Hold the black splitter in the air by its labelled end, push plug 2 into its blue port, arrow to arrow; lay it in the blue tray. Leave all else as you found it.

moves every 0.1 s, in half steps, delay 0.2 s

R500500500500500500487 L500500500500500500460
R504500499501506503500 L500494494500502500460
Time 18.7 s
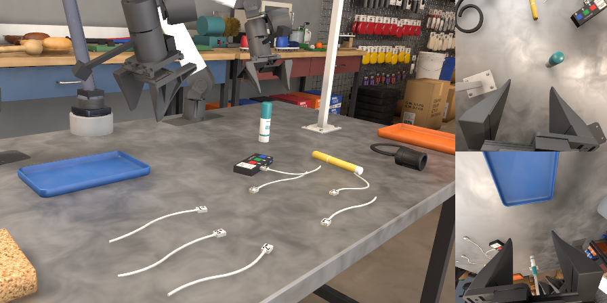C518 R467548449521593529424497565075 L534547519517590461404507474075

R509500499504514506500 L504484482500508500460
R520500498509530510500 L507466462501516498474
R532502498516550516500 L509448437499528496500
R542502500520564522500 L510440417499534496500
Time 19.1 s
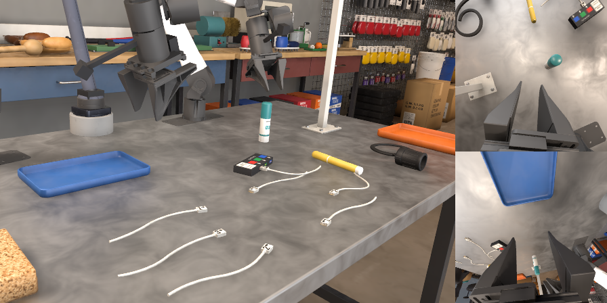C518 R469548449521593530430493572062 L534544516516590460402508479027

R549502500523572527500 L512442403499538496500
R551502500524574529500 L513450395499536496500
R551504500526576530500 L515458389499534497500
R549504500526576530500 L517466383498530499500
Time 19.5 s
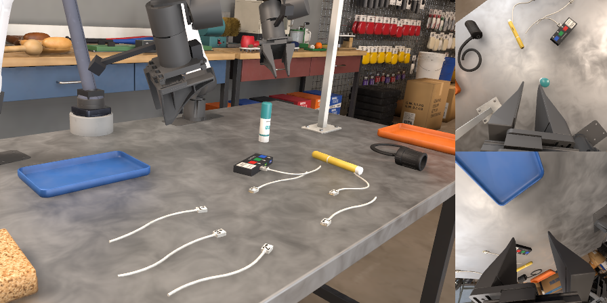C518 R477548448521592532464477590062 L536534501509589456401511501027

R551506499525576532500 L518474379498528499500
R551508499525576532500 L521484378497526501500
R551508499525574532500 L527494378497524501500
R551508500524574534500 L531504379496520505500
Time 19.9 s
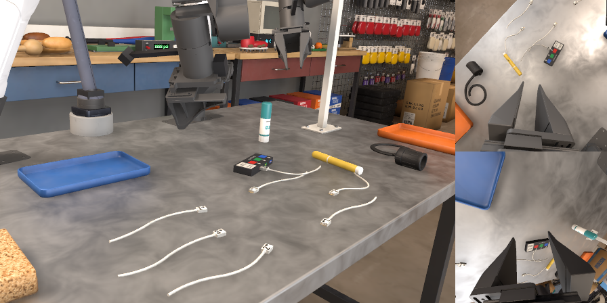C518 R486549448520591537516460590062 L539527479501588453403512522027

R551510500524574534500 L529512379496518507500
R549512500524574534500 L528526383497516508500
R549514500524574536500 L529538385497514508500
R549518498524574536500 L526556395499512510500
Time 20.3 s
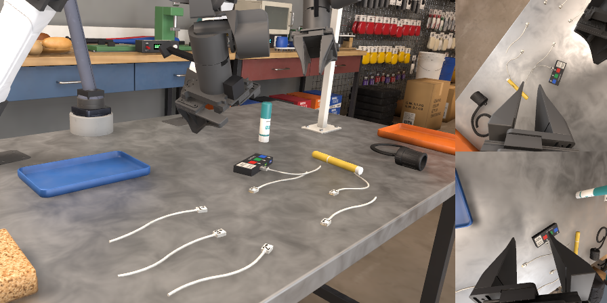C518 R496551448520589541563456564062 L545528456492587452407511534027

R549520498526572534500 L522572404498510512500
R549524500526572534500 L522588419498508512500
R547528499526572536500 L520600431498508512500
R543532498526570536500 L515604444499510510500
